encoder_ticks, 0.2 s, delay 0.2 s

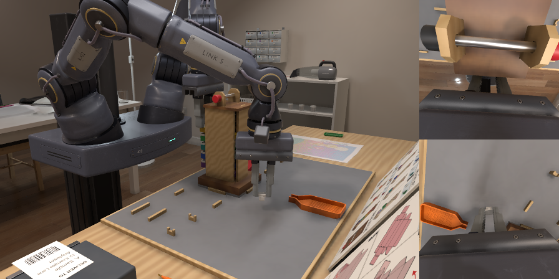R joints 5 59 24 72 -46 64 98, 580 -125 57, -1 0 -100, -90 -45 0, 16. L joints -39 38 2 101 -19 56 52, 374 -39 163, -1 0 -100, -4 -100 0, 26. Torso joints 535. Base. Camera 853 -721 354, -54 80 -28, 83 56 -1
2103,2722,2322,2872,1522,2774,3167,16,1601,2478,2066,3201,1829,2684,2635,26,535,0,0,2048

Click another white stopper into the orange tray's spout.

2091,2777,2368,2786,1487,2824,2984,0,1601,2476,2067,3200,1830,2687,2634,26,535,0,0,2048
